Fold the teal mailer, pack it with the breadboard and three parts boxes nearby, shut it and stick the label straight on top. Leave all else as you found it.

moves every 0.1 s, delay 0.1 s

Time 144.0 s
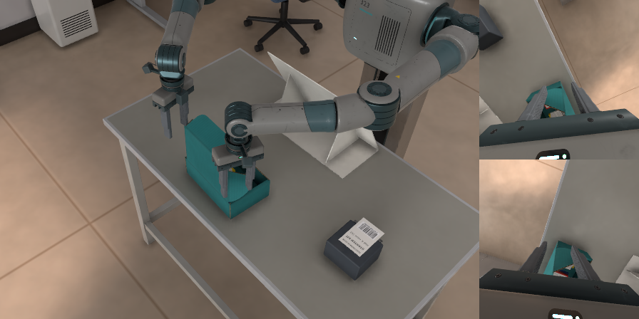C549 R451781523497600497560504580062e471702608 L498781465497600497409496460063e585709476

R532502489497507503500 L499502532498493504500e501498499
R523501491497506502500 L498501523499494503500e498499502
L499500513e498498503
Le497501503
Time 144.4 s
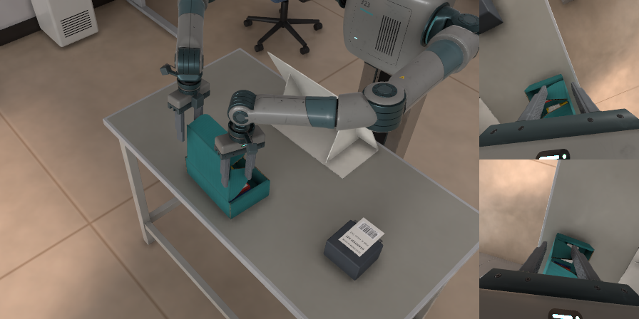C549 R461782520493600495565508575062e471701608 L497782474493600494412492454063e587708474

R504499499
R503499500500500500500
hold
hold
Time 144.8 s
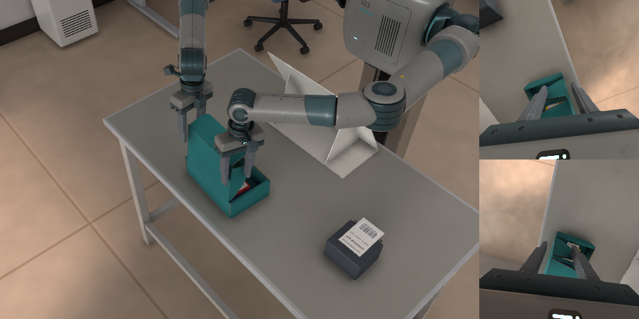C549 R462782519493600494566509574062e471701608 L497782475493600494412491453063e587707474

hold
hold
L501498500
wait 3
R507502502495496501500 L504502505501505505500
R512505505490492502500 L508505509501509510500
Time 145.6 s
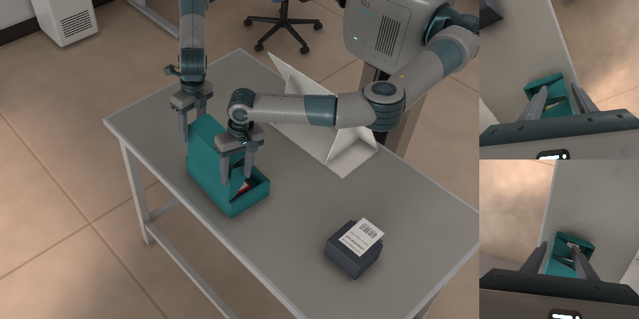C549 R462782519493600494566509574062e471701608 L497782475493600494412491453063e587707474

R517509509487491506500 L514509512498510514500
R519511512487494509500 L517511514494507515500
R521514513488497511500 L519515515492504515500
R520517513489499511500 L519518515492502513500
